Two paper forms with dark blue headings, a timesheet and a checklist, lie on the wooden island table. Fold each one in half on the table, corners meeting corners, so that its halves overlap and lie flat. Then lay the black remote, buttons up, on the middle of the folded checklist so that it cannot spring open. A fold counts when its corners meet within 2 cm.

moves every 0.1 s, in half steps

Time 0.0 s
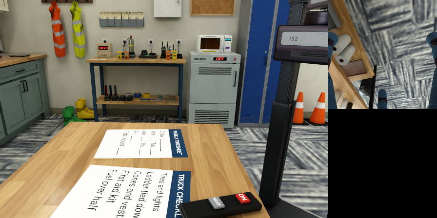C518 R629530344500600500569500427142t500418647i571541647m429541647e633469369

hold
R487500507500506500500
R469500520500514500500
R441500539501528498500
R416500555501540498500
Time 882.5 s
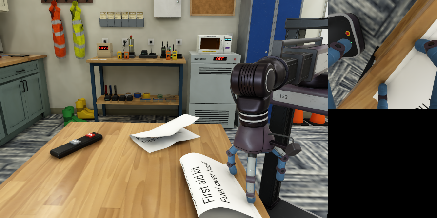C518 R556586374514599500401514494109t500438647i554533647m447532646e563525393

R526500477500528496500i503499500
Ri503498500
hold
Ri503497500m502495501
hold
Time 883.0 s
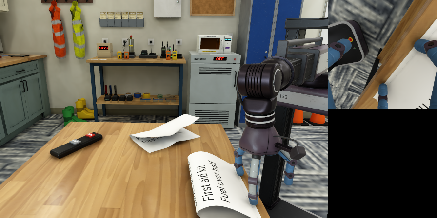C518 R558586372514599499401514503109t500438647i554533647m446533646e566525391

Rm502494501
Ri503497500
hold
R504500497500500496500i502497500
Ri502497501
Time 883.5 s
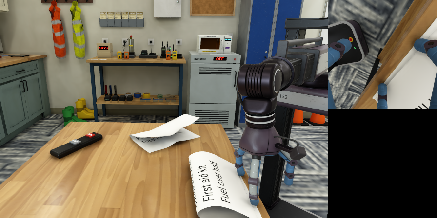C518 R558586372514599500401514503108t500438647i554532646m447531646e566525391

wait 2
Ri501497501
hold
Rm501497501
hold
R504496497
R504484497i500497500e494484499
R503466499i500497500m501498501e494466499
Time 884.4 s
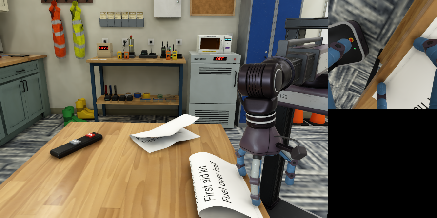C518 R559585372515599500401515503107t500438647i555529647m447528647e566525391

R500448500i499501500m499502500e492452498
R497440501i499502500m499503499e494446499
R498446499e496446498
R500458500e498458499
hold
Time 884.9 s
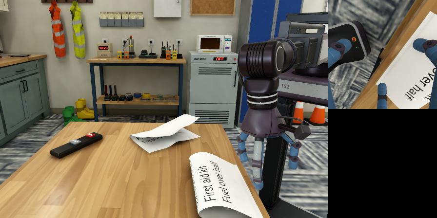C518 R559574372516599500401516503108t500438647i554530647m447530647e565514391

hold
hold
R463500501500500496500t500499500i501501500m499501500
R427498502501500494500t500494500i505504500m494504500
R397498502500500491500t500489500i510507500m489506500
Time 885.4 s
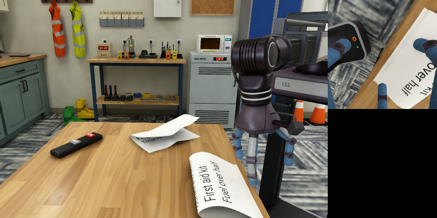C518 R554573372518598499402518503111t500436647i555531647m445532647e560513391

R393498502500500491500t500487500i513508499m487508500
R394496503499500493500
R394496503499502493500t500494500
R393496505499502493500i502501500
R399496503499500493500
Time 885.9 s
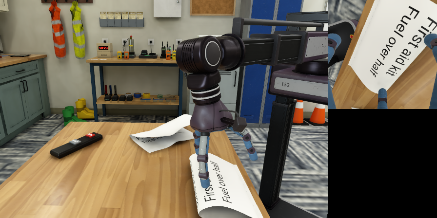C518 R530572373524597499403524504141t500422647i568539646m432539647e534513390

R431498502501500494500
R465500502
R493500501
hold
hold
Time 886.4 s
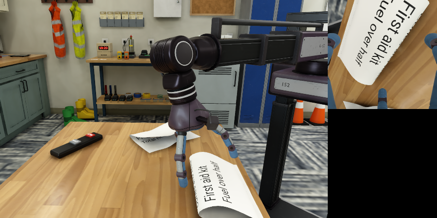C518 R521572374527596499404527504141t500421647i568540647m432539647e524513390

hold
R500510500e502510501
R500526500e502526501
R500546500e504542502
R500556500e504552500
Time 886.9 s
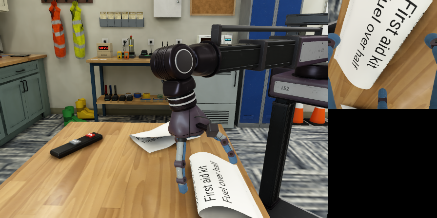C518 R521577374526596499404526504141t500421647i568540647m432539647e525517390

R500556500e502554501
R500544500e500544500
hold
hold
hold
hold
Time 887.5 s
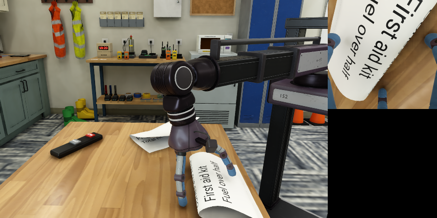C518 R521584374527596499404527504141t500421647i568540647m432539647e525525390

hold
R504500500
R512500499
R521500500
R528500499499500502500
R532500499
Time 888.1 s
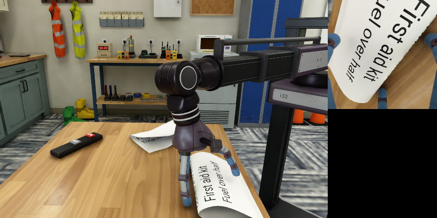C518 R524584374526596499404526504141t500421647i568540647m432539647e527525390

R534500500
R534500500
R534500500
R532500499
R532500499
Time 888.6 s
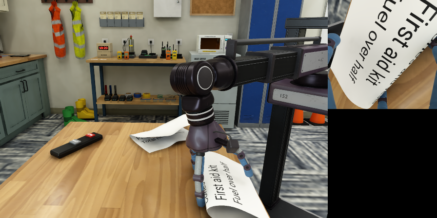C518 R532584373526597499403526504141t500421647i568540647m432539647e535525391

R532500499
R532500499
R528500499
R521500500
R513500500
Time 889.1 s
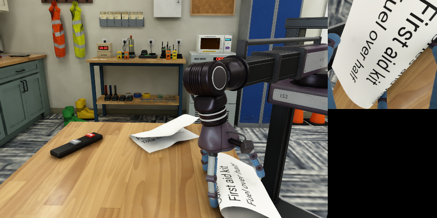C518 R538584373526597499403526504141t500421647i568540647m432539647e541525391

hold
hold
hold
R504500500
R512500499
R516500499500498500500
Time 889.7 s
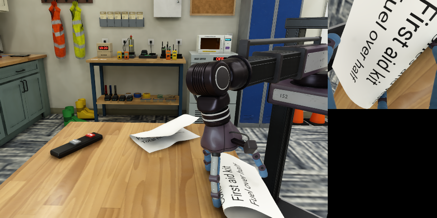C518 R540584373526597499403526504141t500421647i568540647m432539647e542525391

R516500499
hold
hold
hold
hold
R477500501
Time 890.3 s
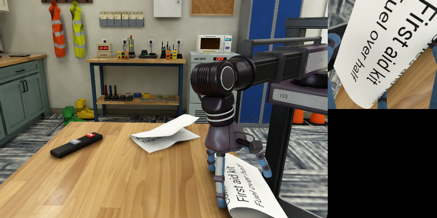C518 R542584373526597499403526503141t500421647i568540647m432539647e544525391

R457500500500502500500
R459500501
hold
R495500502
hold
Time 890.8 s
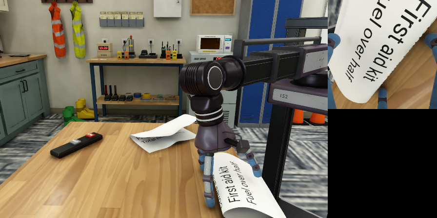C518 R536584373526597499403526504141t500421647i568540647m432539647e539525391

hold
hold
hold
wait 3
R500494500
R500482500e498482499
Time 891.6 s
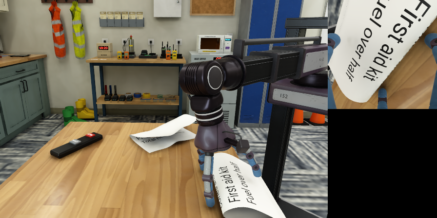C518 R536584373526597499403526504141t500421647i568540647m432539647e539524391

R500464500e498466499
R500448500e496452498
R500442500e498446499
R500448500e498448499
R500464500e501464498
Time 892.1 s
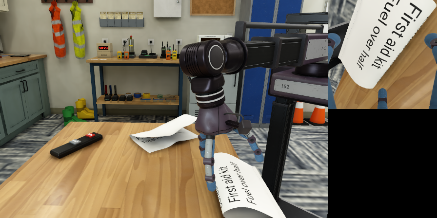C518 R536573373526597499403526504141t500421647i568540647m432539647e539515391

hold
hold
hold
Rt500505500
Rt500515504
Rt500515503
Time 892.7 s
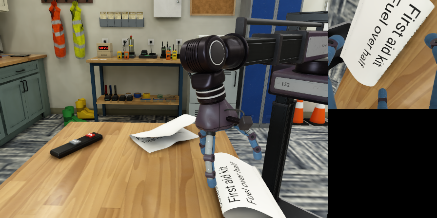C518 R536572373526597499403526504135t500431649i568540647m432539647e539513391

Rt500513502
Rt500508500
Rt500507500
Rt500506500
Rt500506499
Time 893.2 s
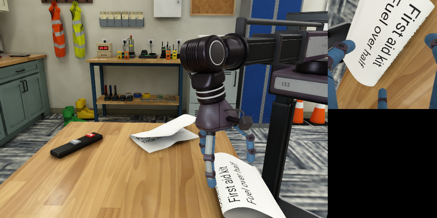C518 R536572373526597499403526504126t500444650i568540647m432539647e539513391

Rt500506499
Rt500505499
Rt500506498
Rt500506498
Rt500506498
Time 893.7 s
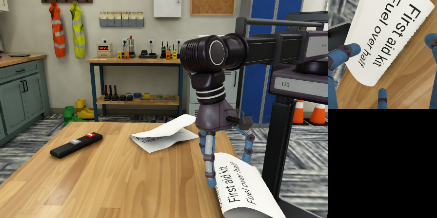C518 R536572373526597499403526504120t500454647i568540647m432539647e539513391

Rt500505498
R507504499501500507500
R513506500501500514500
R525510500500500525500
R530510498500500534500
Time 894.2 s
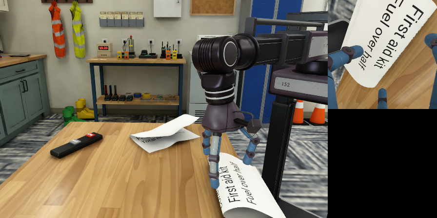C518 R538573373516599499401516504117t500458645i568540647m432539647e544513391

R536508496502500539500t500499500
R538504497501500541500t500499501
R538498497501500541500
R537494499501500541500
R535488498501500541500
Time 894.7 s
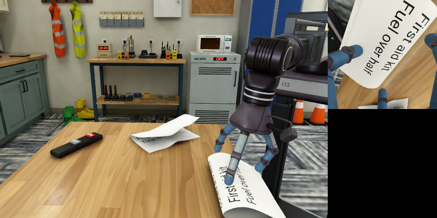C518 R545573372485599501401485504118t500457646i568540647m432539647e568513391

R536482496501500541500
R538476497501500541500
R538472497501500541500
R537468499501500541500
R535464498499500540500
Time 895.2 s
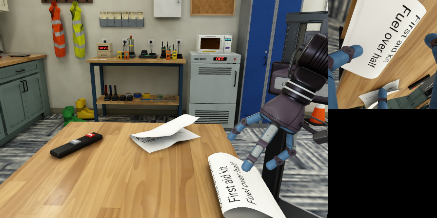C518 R553567372455589502411455504118t500457646i568540647m432539647e591513392

R535458498501500541500
R535454498501500541500
R537450499501500541500
R535448498502500539500
R530452498500500534500
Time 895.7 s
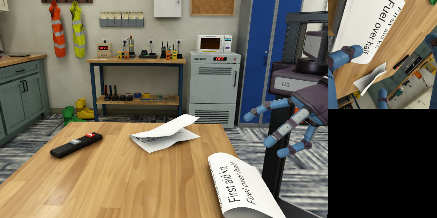C518 R560556371430571503429430503118t500457646i568540647m432539647e611513393

R522462498500500525500
R512478499501500516500
R504490500
hold
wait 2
R500506500
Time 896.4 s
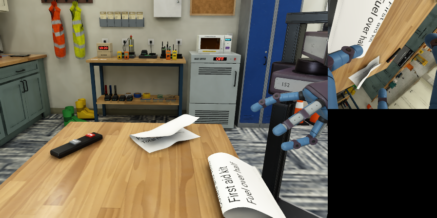C518 R562552371423564503436423503118t500457646i568540647m432539647e617513393

R500520500e500518500
R500536500e500534500
R500552500e497546501
R500564500e496552500
R500568500e493554501
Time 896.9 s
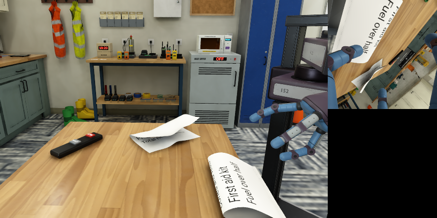C518 R562560371424565503435424503118t500457646i568540647m432539647e617520393

R500568500e496554500
R500562500e497554501
R500560500e500554500
R500560500e500554500
R500562500e497554501
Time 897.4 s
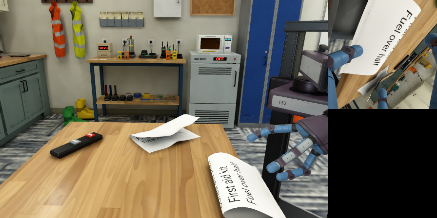C518 R562573371425566503435424503118t500457646i568540647m432539647e617533393

R500560500e499554502
R500560500e500554500
R500554500e502554501
R500542500e504548500
R500524500
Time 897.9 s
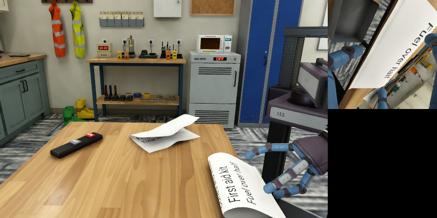C518 R562585371424565503435424503118t500457646i568540647m432539647e617545393

hold
hold
R487500500
R475502500
R465502502
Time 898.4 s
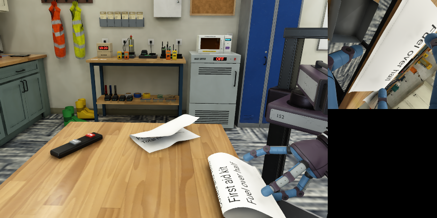C518 R560586371423564503436423503118t500457646i568540647m432539647e616546393

R465500502
R465500502500498500500
R467500503
R477500501
hold
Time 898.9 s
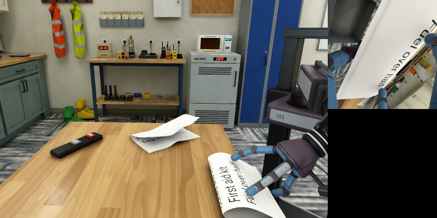C518 R553586372424564503436424502118t500457646i568540647m432539647e610546393

hold
R500500500
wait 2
R500490500e500490500
R500474500e500474500
R500460500e500460500
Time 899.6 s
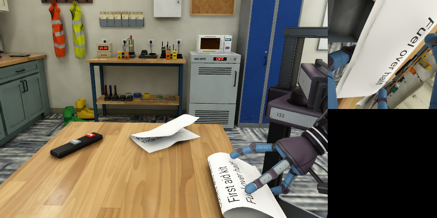C518 R553584372424564503436423502118t500457646i568540647m432539647e609545393

R500458500e500456500
R500468500e500468500
hold
hold
hold
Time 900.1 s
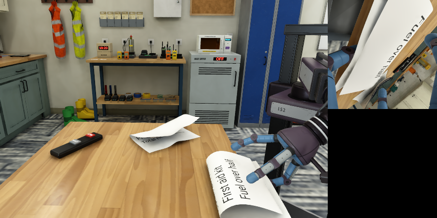C518 R553579372424564503436424502118t500457646i568540647m432539647e609539393

hold
hold
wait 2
Rt500505500i494496501
Rt500509499i484490504
Ri484490504
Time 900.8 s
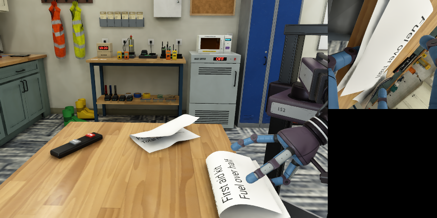C518 R553579372424564503436423502106t500463646i559534649m432539647e609539393

Ri484491503
Rt500502500i483491501
Ri483491500
Rt500499501i484491499
Rt500498501i484491498
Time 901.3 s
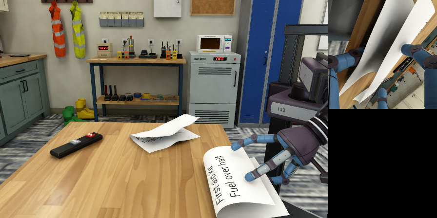C518 R553579372424564503436423502087t500465646i535520650m432539647e609539393

Ri485491498
Ri487492498
Ri488493497
Ri488493497
Ri489493497
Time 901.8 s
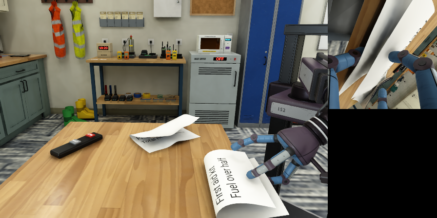C518 R553579372424564503436423502073t500464647i516509647m432539647e609539393

Ri489494497
R500496500i489494496
R500490500i490494496
R500486500
hold
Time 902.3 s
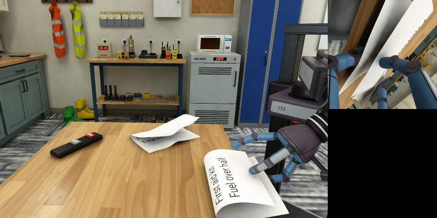C518 R553577372424564503436423502062t500464647i502501642m432539647e609538393

hold
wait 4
R500502500
R500510500e500510500
R500520500e500520500
R500524500e500524500
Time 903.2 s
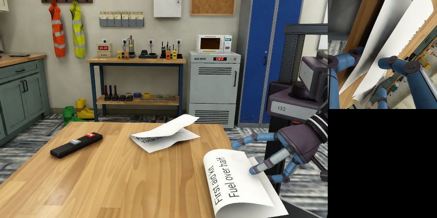C518 R553578372424564503436424502061t500464647i501500641m432539647e609539393

hold
hold
hold
hold
Rt500511500
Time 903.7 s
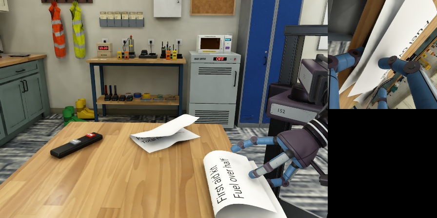C518 R553580372424564503436423502061t500464647i501500641m432539647e609540393

hold
hold
hold
hold
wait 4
Rt500508500
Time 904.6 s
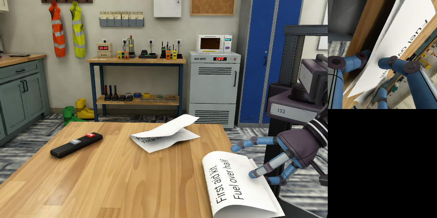C518 R553580372424564503436423502054t500475647i501500641m432539647e609540393

Rt500510500
hold
hold
hold
hold
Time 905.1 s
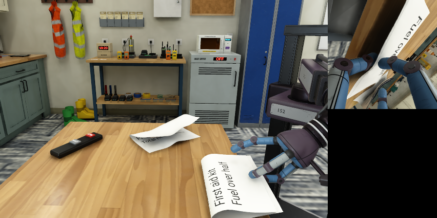C518 R553580372424564503436423502047t500485647i501500641m432539647e609540393

hold
hold
hold
Rt500502500
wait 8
R500498500
R500486500e500486500
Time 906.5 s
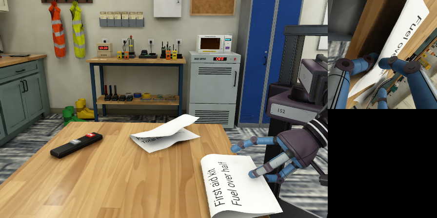C518 R553580372423564503436423502047t500486647i501501642m432539647e609540393

R500470500e500470500
R500452500e500454500
R499440502e502448501
R500432500e504446500
R500432500e504446500
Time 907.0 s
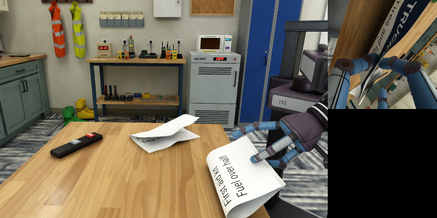C518 R553569372423563503437423502047t500486647i501501642m432539647e610531393

R500436500e503446499
R500438500e500446500
R500440500e500446500
R500440500e500446500
R500442500e500446500
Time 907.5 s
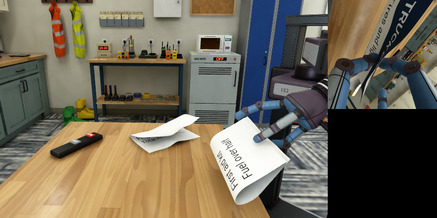C518 R553556372422563503437422502047t500486647i501501642m432539647e610519393

R499448502e496446500
R498462499e496456500
R498478499e496474500
hold
R500500500
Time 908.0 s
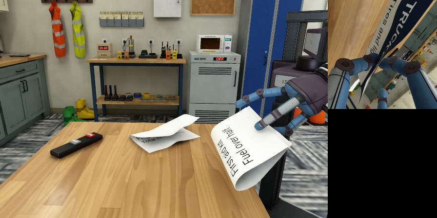C518 R553550372424564503436424502047t500486647i501501642m432539647e609510393

hold
hold
hold
hold
hold
